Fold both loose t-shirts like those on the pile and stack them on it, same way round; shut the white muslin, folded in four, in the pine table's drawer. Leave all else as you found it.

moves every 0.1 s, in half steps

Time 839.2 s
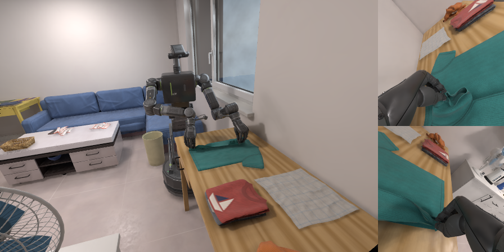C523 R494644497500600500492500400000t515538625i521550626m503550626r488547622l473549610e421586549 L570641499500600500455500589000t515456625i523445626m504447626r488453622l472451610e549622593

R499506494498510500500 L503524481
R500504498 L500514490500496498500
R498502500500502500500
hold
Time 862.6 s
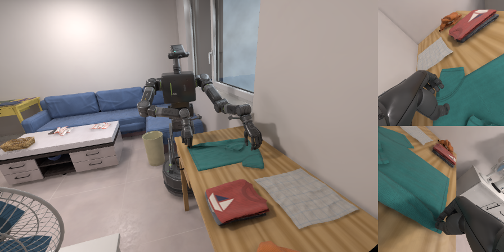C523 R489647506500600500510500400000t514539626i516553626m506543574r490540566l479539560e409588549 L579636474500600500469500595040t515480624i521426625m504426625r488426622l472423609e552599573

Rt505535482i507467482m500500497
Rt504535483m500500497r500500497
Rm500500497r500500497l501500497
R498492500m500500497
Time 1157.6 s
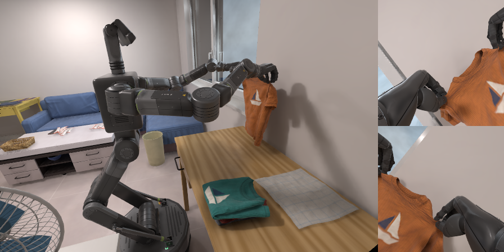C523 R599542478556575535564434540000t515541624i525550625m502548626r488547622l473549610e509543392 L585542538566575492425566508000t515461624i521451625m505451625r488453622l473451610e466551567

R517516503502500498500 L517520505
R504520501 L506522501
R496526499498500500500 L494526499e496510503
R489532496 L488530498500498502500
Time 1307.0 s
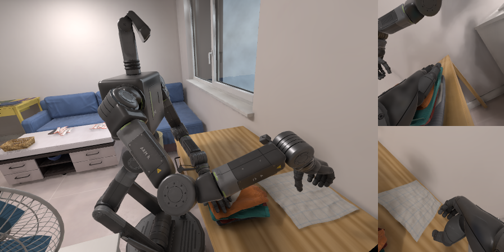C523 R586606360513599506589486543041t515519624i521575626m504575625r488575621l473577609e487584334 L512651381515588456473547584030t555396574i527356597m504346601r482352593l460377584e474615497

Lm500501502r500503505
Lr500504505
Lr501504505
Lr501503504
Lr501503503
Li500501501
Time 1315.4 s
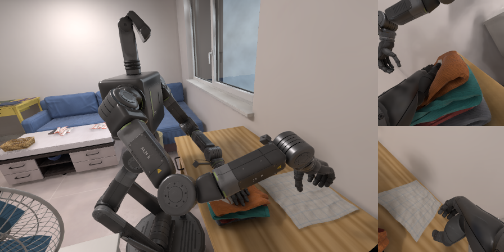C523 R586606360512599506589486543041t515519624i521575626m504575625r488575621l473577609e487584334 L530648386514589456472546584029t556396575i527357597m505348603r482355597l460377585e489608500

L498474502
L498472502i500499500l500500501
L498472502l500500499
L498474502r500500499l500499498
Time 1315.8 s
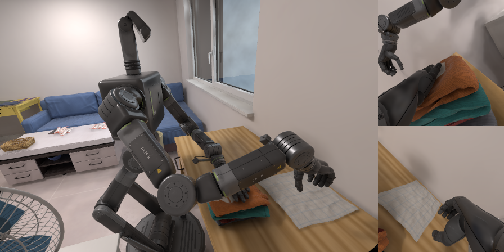C523 R586606360512599506589486543041t515519624i521575626m504575625r488575621l473577609e487584334 L530643386514589456472546584030t556396575i527356597m505347602r482355598l460377586e489608500

L502474502i500500499
L507474503i500499498l500498498
L517472505
L524474508i500499498
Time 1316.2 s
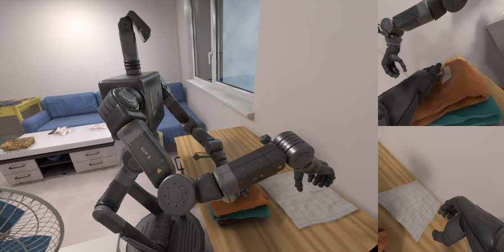C523 R586606359512599506589486543041t515519624i521575626m504575625r488575621l473577609e487584334 L531638386514589456472546584029t556396575i527358599m505347602r482355597l460377585e491607501

L530478509l500499498
L532484511
L532490511
L532496509l500499499
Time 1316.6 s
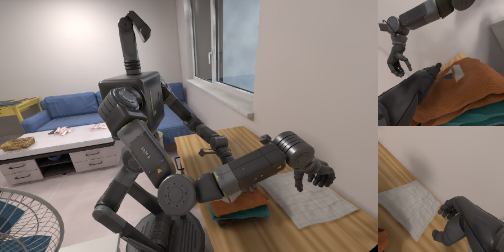C523 R586606360512599506589486543041t515519624i521575626m504575625r488575621l473577609e487584334 L538635388514589456472546584029t556396575i526359600m505347602r482355597l460378586e496603502

L534504511
L534510511
L528516510l500499498
L522516509
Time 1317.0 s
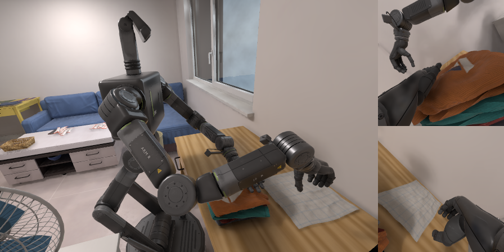C523 R586606360512599506589486543041t515519624i521575626m504575625r488575621l473577609e486584334 L545638390514589456472546584029t556396575i526359600m505347602r482355597l460377585e501599502

L513516506
L505518503l500499499
L498520500
L498520502
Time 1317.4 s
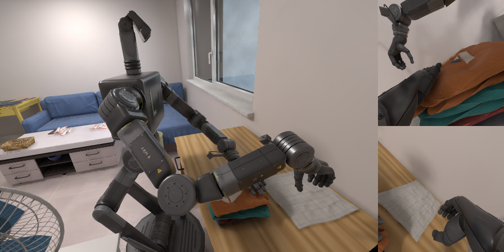C523 R586606360512599506589486543041t515519624i521575626m504575625r488575621l473577609e486584334 L547642390514589456472546584029t556396575i526359600m505347602r482355597l460377586e502598502

L498522502l499498498
L498524502
L498524500
L498524500
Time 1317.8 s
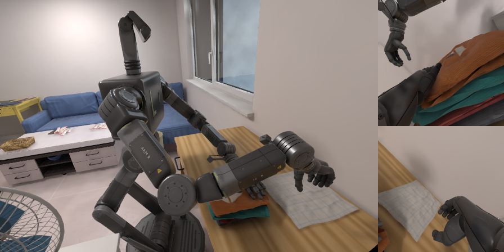C523 R586606360512599506589486543041t515519624i521575626m504575625r488575621l473577609e486584334 L547647390514589456472546584029t556396575i526359600m505347602r482355597l460377585e502597501

L498520500
L498518502t499499499
L498512502i501497496
Li501497495
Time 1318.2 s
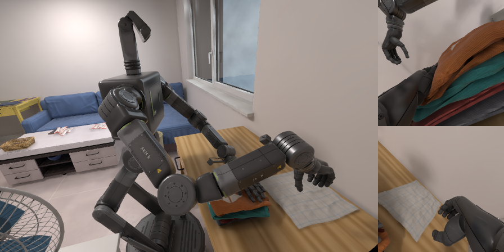C523 R586606360512599506589486543041t515519624i521575626m504575625r488575621l473577609e486584334 L547650390514589456472547584028t555396573i526358599m505347602r482355597l460377585e503597500

Li501496495
Lt500501501i501496494
Li501497495
Lt500501502i501497494
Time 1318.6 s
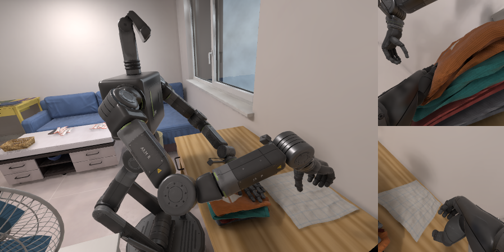C523 R586606360512599506589486543041t515519624i521575626m504575625r488575621l473577609e487584334 L547650390514589456472547584029t555396573i527356596m505347602r482355597l460377585e503597500

Li501497494
Li501496492
L498504502i500496492
L498508502i500496492
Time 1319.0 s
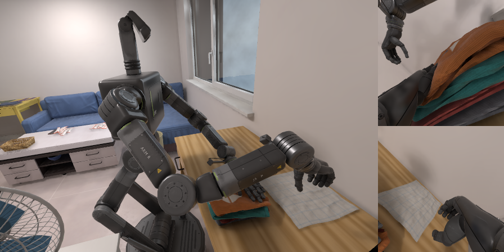C523 R586606360512599506589486543041t515519624i521575626m504575625r488575621l473577609e487584334 L547650390514589456472547584031t556396574i527353593m505347602r482355597l460377585e503597500

L498510502t500501501i500497492
L498510502i500499498
Li500503503m499500500
Li500503505
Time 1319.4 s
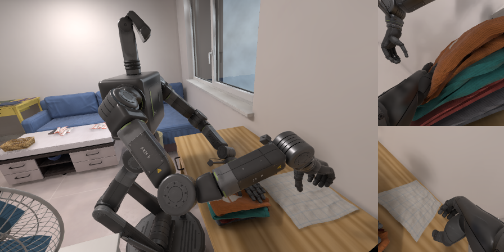C523 R586606360512599506589486543041t515519624i521575626m504575625r488575621l473577609e487584334 L547651390514588455472547584032t556396574i527352590m505347602r482355597l460377585e504596499

Li500504506
Li500503505
hold
Li499503503
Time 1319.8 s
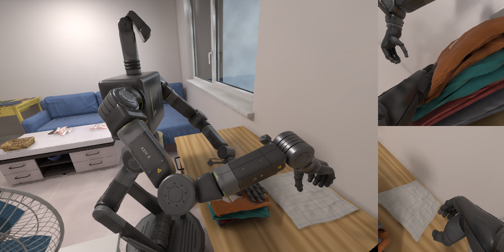C523 R586606360512599506589486543041t515519624i521575626m504575625r488575621l473577609e487584334 L547651390514588455472547584030t555396574i527355595m504347602r482355597l460377585e504596499

Lt500501502
L497508505i499502502
hold
Lm501500500
hold
L498500502
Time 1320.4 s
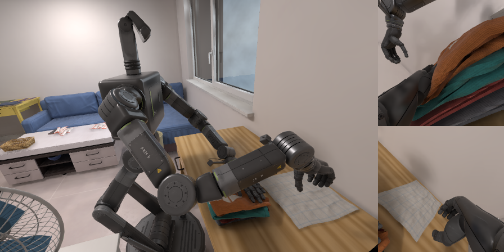C523 R586606360512599506589486543041t515519624i521575626m504575625r488575621l473577609e487584334 L547651390514588455472547584030t555396574i526357597m504346602r482355597l460377585e504596499

R498500502 L498484502
R498502502 L497470505i500501501
R498504502500498500500 L499458504
R498504502 L498452502
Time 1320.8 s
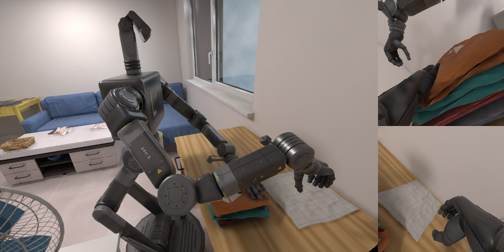C523 R586607359512599506589486543041t515519624i521575626m504575625r488575621l473577609e486584334 L547646390514589456472546584030t555397576i526358598m505346602r482355597l460377585e502597501

R498506502 L498448502t500499499i500499499
R496506503498498500500 L498452502
R496506503498498502500 L501460506500498500500t500499499
R498508502 L502464510502496500500t501500499
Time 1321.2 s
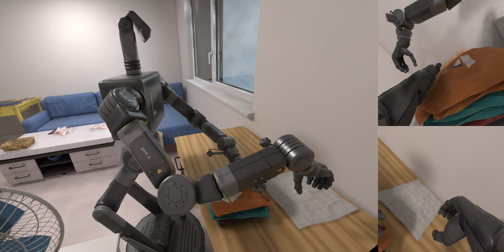C523 R586609359512599505589487545041t515519624i521575626m504575625r488575621l473577609e486585334 L547637390514589456472546584030t556396575i526357597m505346602r482355597l460377585e502598503

R500508502 L503468518504492501500
R498508502500498500500 L506468523505488503500
R496508503 L511472533507482503500t499500500
R496508503498498500500 L514472538509478503500t499500500
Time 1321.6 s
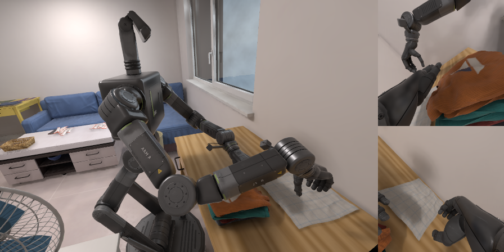C523 R586611360511599506588488545041t515519624i521575626m504575625r488575621l473577609e486585335 L549631395516590461464543583030t556396574i526357597m505346602r482355597l460377585e499600505

R498508502 L515476544511476504500
R498508502500498502500 L518476546511474504500
R498510502500498502500 L519478545509474505500
R498508500 L519478540509476505500
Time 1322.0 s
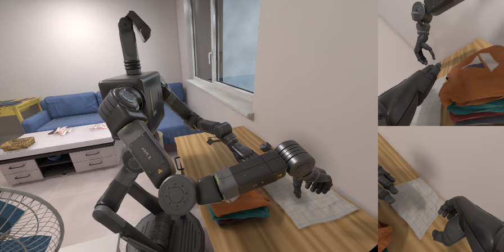C523 R586613360510599506588489547041t515519624i521575626m504575625r488575621l473577609e486585335 L552627404520593470448536578030t555396574i526357597m505346602r482355597l460377585e496602507

R498510500498498500500 L518480536509476507500
R498510500 L517480530509478507500
R498510502 L515482528507478507500
R498508502500498500500 L516482526507478505500
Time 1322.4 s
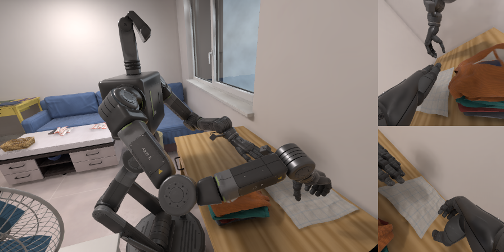C523 R586616359509599505587489547041t515519624i521575626m504575625r488575621l473577609e486586336 L556623411519596479435528570030t555396574i526357597m505346602r482355597l460377585e495603506

R498508502 L516484526507480505500
R498508502498498502500 L516484524507480505500
R498508502498498502500 L516484522505480507500
R498506502 L515486520505482507500
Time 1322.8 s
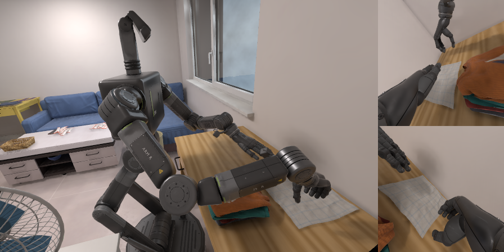C523 R586618359508600505587491549041t515519624i521575626m504575625r488575621l473577609e487586336 L560621416517598486424522561030t555396574i526357597m505346602r482355597l460377585e496602504

R498506502 L515488518505482505500
R496506503500498500500 L513490516505482505500
R496506503 L513492516505484505500
R498504502 L512492514503486506500
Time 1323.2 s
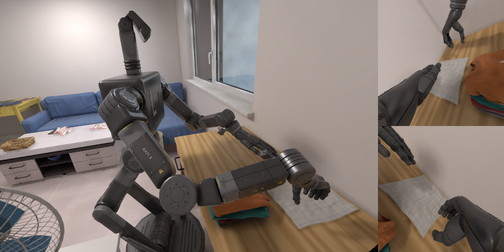C523 R586620359508600505586491550041t515519624i521575626m504575625r488575621l473577609e486587337 L563619419514599491416517552030t555396574i526357597m505346602r482355597l460377585e498601501

R498504502 L510494513503488504500
R498502502 L508494509503490504500
L503496506
hold
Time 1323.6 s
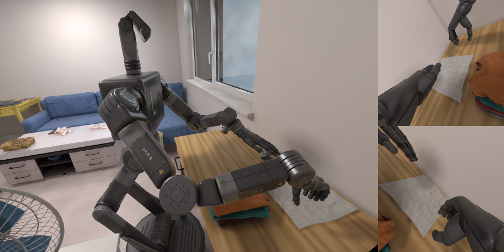C523 R586621359508600505586491550041t515519624i521575626m504575625r488575621l473577609e486587337 L565618421512599494412514546030t555396574i526357597m505346602r482355597l460377585e499600499

hold
hold
hold
L496498503
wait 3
Lt502501501i500501501
Lt518516510i499508509m499506505r500501502
Lt522544528i497517516m499520515r502509509l502502502
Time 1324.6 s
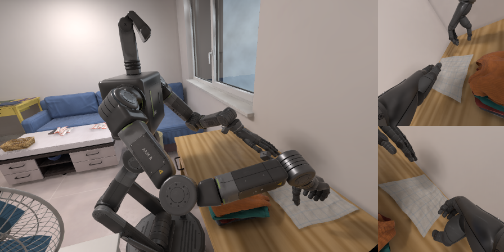C523 R586621360508600505586491550041t515519624i521575626m504575625r488575621l473577609e486587337 L564618421512599494412514546031t560399576i526358599m505348603r482355597l460377585e499601499

Lt504574543i495532523m499531518r503521517l505507508
Lt462591542i496525517m500531516r504527519l509514514
Lt442577524i498515509m500527509r503527515l509515512
Lt455545508i499510505m500518505r502518508l507510508
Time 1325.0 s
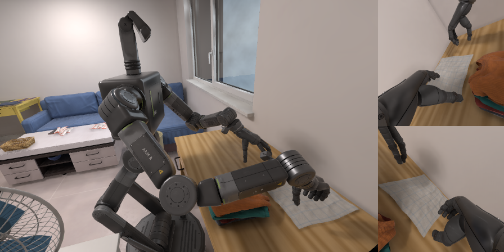C523 R586621360508600505586491550041t515519624i521575626m504575625r488575621l473577609e486587337 L564618421512599494412514546090t542491626i522387621m504384623r486382618l468391599e499601499

Lt474522497m500510502r501511504l503505503
Lt489508498
Ll501500500
R498500502498498502500t500505500i500494500m500495500r500496500l500495500 L500500500500498500500t497493501i500508501m500505500r500506500l501503502
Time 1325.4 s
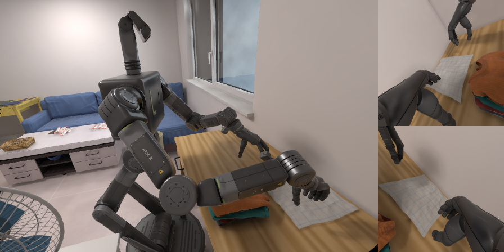C523 R586621360508600505586491550041t515519624i521575626m504575625r488575621l473577609e486587337 L564618421512599494412514546096t516512623i521394624m504393625r487393622l471396602e499601499

R500502502 L506504497500494502500t499487501i500514501m500511500r500511500l501507504
R503506504498496502500t500502500i500498500m500498500r500495500 L511510492501492504500t500486501i500514501m500512500r500512500l501508504
R505508505498496502500t500506499i500497499m500499499 L515512492503490506500i500512500m500512500r500512500
R505510505497494505500t500501500i500499500m500499500r500499500 L517514491503490506500i500512500m500512500r500512500l500506503
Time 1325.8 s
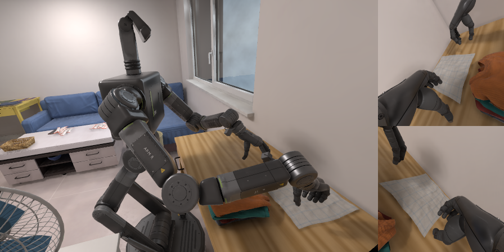C523 R586623360506600504585493552033t515523624i521571625m504571625r488570621l473573609e488586338 L566620420510599495410511542075t515498626i521410626m504406625r487406622l472404606e500600496

R505510503t500503500i500497500 L517516491503488506500i500511500m500512500r500512500l500509503
R503512504496494503500t500506499i500496499m500498500 L517518491503488506500t500499498i500511500m500512500r500512500l500513503
R503514506496494503500t500499500i500501500m500499500 L517518491501488506500t500493499i500512500m500512500r500512500l500515501
R505516505499494504500i500502500 L517520491501488504500t500489500i500507500m500512500r500512500l500512500
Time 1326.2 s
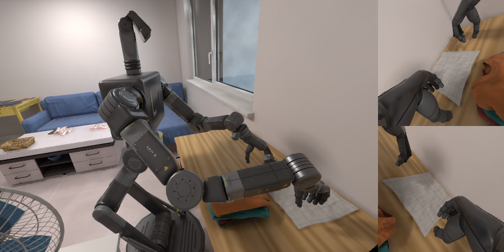C523 R588626360503600502583496556025t515528624i521567625m504569625r488570621l473572609e491585340 L570624417505600498406506534057t515494624i521424626m504421625r487421622l472418610e501599490

R505518505499496504500 L517522491503488504500t500489500i500506500m500505500r500505500l500510500
R503520504496496503500 L515522492503490504500t500488500m500505500r500505500l500505500
R503520504 L513522494501490504500t500489500m500503500l500504500
R503520504498496502500 L509524494501492504500t500495499i500504499m500504499e506492485
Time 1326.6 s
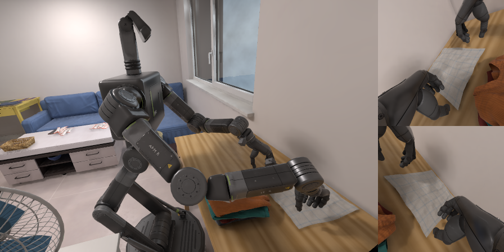C523 R589630361501600501582499558030t515524624i521569625m504569625r488570621l473572609e493585342 L574630415502600499404502527036t515480625i521430626m504429625r487429622l472427609e502598485

R501522504 L508526497501494504500t500499500i500501500m500502500e509490491
R501522504 L506526499500496502500t500499500i500501500e510490496
R498524502 L502526500t501489498i500504499m500502499e506494501
R498526502 L500528502500498500500t500499500i500499500m500499500e502498502
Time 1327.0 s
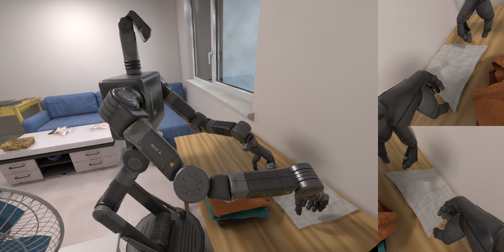C523 R589635361500600500581500559030t515524624i521570625m504569625r488570621l473572609e494585345 L575635415500600500403500524029t515476624i521432625m504431625r487430622l472428609e503596484

R498528500 L498530502t500500501m500499500e498502500
R498528502 L498530502t499504501
R498526502 L498528502
R498524502 L498524502
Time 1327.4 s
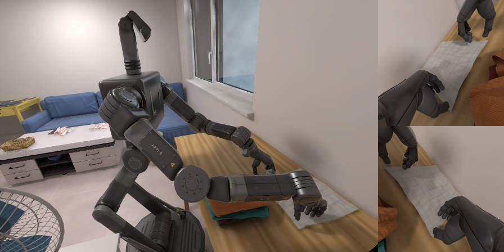C523 R589642361500600500581500559030t515524624i521570625m504569625r488570621l473572609e494586347 L575642415500600500403500523031t515476624i521431625m504430625r487430622l472428609e503597484

R498520502 L498520500
R498516500 L498516500
R498514502 L498514500e502498502
R498512502 L498512502e507494505
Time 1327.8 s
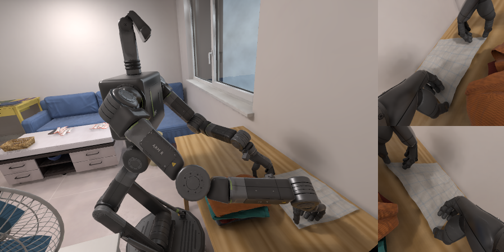C523 R589646361500600500581500559030t515524624i521570625m504569625r488570621l473572609e495587348 L575646414500600500403500524031t515476624i521431625m504430625r487430622l472428609e502597484

R498510502 L500510502e509492505
R498508502 L498508502e507494503
R498506502 L498506502
R498502502 L498504502
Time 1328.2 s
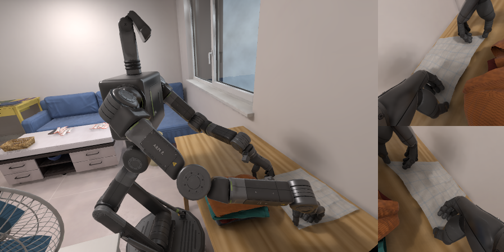C523 R589648361500600500581500559030t515524624i521570625m504569625r488570621l473572609e495587349 L575648415500600500403500523031t515476624i521431625m504430625r487430622l472428609e503596484

R498502500 L498504502
hold
hold
L498502502
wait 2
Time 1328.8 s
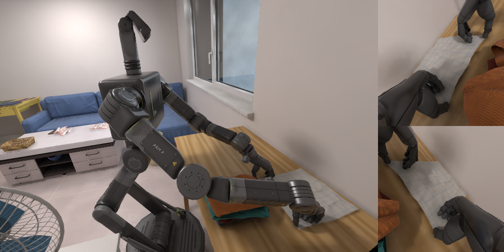C523 R589649361500600500581500559030t515524624i521570625m504569625r488570621l473572609e496587349 L575649415500600500403500524031t515476624i521431625m504430625r487430622l472428609e503596484

R500500502t500504500i500496500m500495500r500496500l500495500 L500502502t500495500i500505500m500505500r500505500l500505500
hold
R501500504i500496500r500496500l500495500 L502502502i500505500r500505500l500505500
R501502504t500504500i500495500m500495500r500496500l500495500 Lt500495500i500506500m500505500r500505500l500506500
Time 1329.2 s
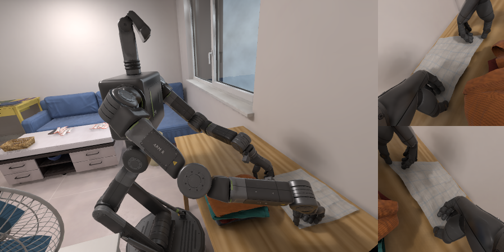C523 R590649361500600500581500559024t515527624i521566625m504565625r488566621l473567609e496587350 L576649414500600500403500524023t515473624i521435626m504435625r487435622l472433609e504596484

R503502504t500504500m500495500r500496500 L502504502t500495500m500505500r500505500l500506500
R501502504i500495500m500495500r500496500l500495500 L502504502i500506500m500505500r500505500l501506500
R501502504t500505500i500495500m500495500r500496500l500495500 Lt501495500i500507500m500505500r500505500l501506500
R501502504i500494500m500495500r500496500 L500504502t501494500i500507500m500505500r500505500l500506500
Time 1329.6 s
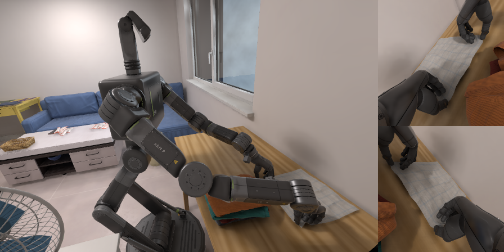C523 R590649362500600501581499559014t515531624i521561626m504559625r488561621l473561609e497586351 L577649414501600500403501524012t515468625i521440626m504441625r487442622l473441609e504595483

R501502504t500505500i500494500m500495500r500496500l500495500 L500504502i500508499m500505500r500505500l500506500
R499504504t500505500i500494500m500495500r500496500l500495500 L500506502t500495500i500509499m500505500r500506500l500506500e507492503
R499504504t500505500i500493499m500495500r500496500 Lt500495500i500509499m500505500r500506500l500506500e511490504
R498504502t500505500i500493499m500495500r500496500l500495500 L499506504t500494500i500508498m500505500r500506500l500505500
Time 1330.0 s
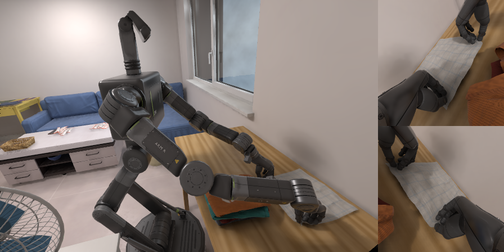C523 R591649362501600501581499559003t515536625i521555626m504553625r488556621l473556609e498586351 L577649414501600500403501524000t515463625i521448626m504447625r487449622l472449610e505594484

Rt500505500i500493499m500495500r500496500l500495500 Lt500494500m500505500r500506500
Rt500506500i500495500m500495500r500496500l500495500 L501506504t500493500m500505500
Rt500507500i500494499m500495500r500496500l500495500 Lt500492499i500501500m500504500
Rt500509499r500496500l500497500 Li500502499m500501499
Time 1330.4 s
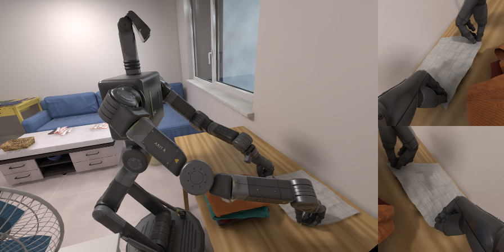C523 R591649362500600500581499559000t515538626i522549625m504549626r488551621l472550609e498586352 L577648414500600500403501524000t514461626i521452625m504452626r487453622l472451610e506594483

Rt500509499m500497499r500496500 Lt502482494i499508497m500503498
Rt500511496i499496498m500497498r500496500 Lt503471487i498514494m501506496
Rt502522491i498489496m501493497 Lt505464482i497517491m501508495
Rt503535484i497483492m501490494
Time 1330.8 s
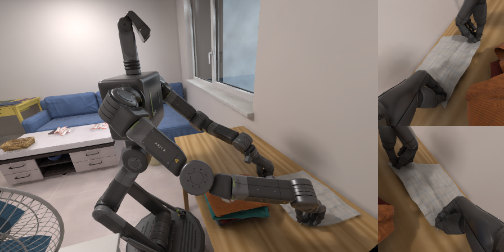C523 R591649362500600500581499559000t515541625i521549625m504548626r488547621l472549609e498586352 L577649414500600500403500524000t513457625i521451625m505452625r487454622l472451610e506594483

Rt504536483i497482491m501489494 Lt506468483
hold
Lt505469484i497518491
hold
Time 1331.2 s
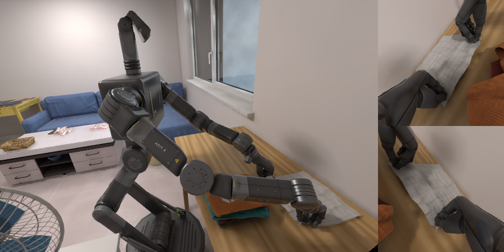C523 R591648362501600500581499559000t517544625i523550626m508549626r488547621l472549609e498585351 L577649414500600500403500524000t514456624i522451625m505452625r487454622l472451610e506594483

hold
R496498503 L499494504
R496488503 L499486504500498498500
R498476502500500500500 L500474502
R498468502502500498500m498492495 L500468502500498498500
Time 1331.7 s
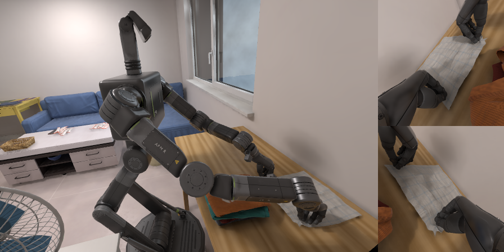C523 R592646362500600500581499559000t516546624i523550626m507546625r488547621l472549609e497586350 L578646414501600500403501523000t514456624i522451625m505452625r487454622l472451610e506594484

R499464504501500496500 L501462504499498496500e509490509
R501462504 L503462504499496496500t502491497i499506498m499501499r500498500l500499500e509490509
R503460504502500498500 L503462504497496496500i499504498r500496500l500496500e509490507
R505460505502500498500t499499499i498499499m497504500r500504500l500504500 L505462503498496498500t502492497i499504498m499501499
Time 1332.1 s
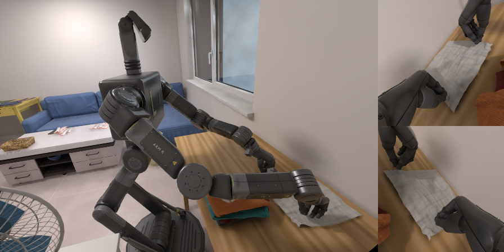C523 R592639363502600502581497559000t516546624i523551626m507546625r488547621l472549609e496585348 L578639414504600499402504520000t514457625i522451625m504451625r487451622l472449609e507592486

R505462505502502498500 L505462507499496496500t501500500i499500500m500499500
R505464505502502498500t499502498i498496498m497503500 L507464507499496496500i500498500
R507464505503502495500t501517493i498488496m499498499 L507466507499496496500t501497499i500499500m500499500
R507466505503504495500t501515494i498490496m500499499 L507468507500494498500t501496498
